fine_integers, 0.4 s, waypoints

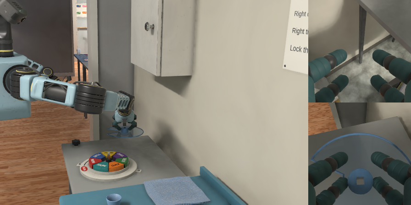R 517 -133 980, 33 63 -71, 89 -46 1, 26, tips 19 -21 131, 19 21 131, -19 24 132, -19 -23 132. L 430 270 1000, 51 -57 -64, -74 -67 0, 29, tips 19 23 131, 19 -23 131, -19 -22 131, -19 22 131. Base. Camera -174 -1473 1490, 52 82 -26, 85 -53 3
51729,-13333,98047,-22091,-13495,-9165,2642,1858,-2136,13123,1857,2126,13098,-1857,2418,13171,-1857,-2252,13151,42954,26950,99984,23481,-10380,10975,2924,1856,2271,13086,1857,-2273,13079,-1857,-2211,13065,-1857,2234,13090,0,0,0

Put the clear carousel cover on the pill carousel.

41896,-22303,98376,-20052,-15535,-8256,2647,1858,-2151,13127,1857,2161,13106,-1857,1915,12970,-1857,-1746,13048,42916,26930,99992,23501,-10386,10969,2916,1856,2273,13082,1857,-2281,13074,-1857,-2206,13046,-1857,2219,13030,-20,19,0
